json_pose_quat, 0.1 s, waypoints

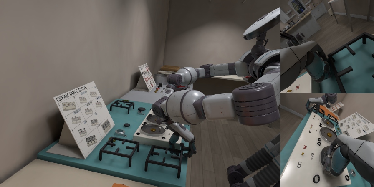R 619 -87 55, 2 4 -100, 34 94 4, 1, tips 24 42 132, 28 72 135, 9 56 78. L 477 384 7, 0 0 -100, 100 -1 0, 6, tips 24 -39 133, 27 -75 135, 9 -55 93. Base. Camera 480 1356 532, 22 -95 -24, -97 -24 8
{"right": {"position": [0.619, -0.087, 0.055], "rotation": [0.006, 0.175, 0.984, 0.019], "gripper": 0.001, "thumb": [0.024, 0.042, 0.132], "index": [0.028, 0.072, 0.135], "middle": [0.009, 0.056, 0.078]}, "left": {"position": [0.477, 0.384, 0.007], "rotation": [0.001, -0.709, -0.705, 0.000], "gripper": 0.006, "thumb": [0.024, -0.039, 0.133], "index": [0.027, -0.075, 0.135], "middle": [0.009, -0.055, 0.093]}, "base": [0.000, 0.000, 0.000]}

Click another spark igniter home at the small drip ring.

{"right": {"position": [0.619, -0.087, 0.057], "rotation": [0.003, 0.175, 0.985, 0.015], "gripper": 0.002, "index": [0.028, 0.071, 0.135]}, "left": {"rotation": [0.004, -0.706, -0.708, 0.005], "gripper": 0.003, "index": [0.027, -0.072, 0.135]}}
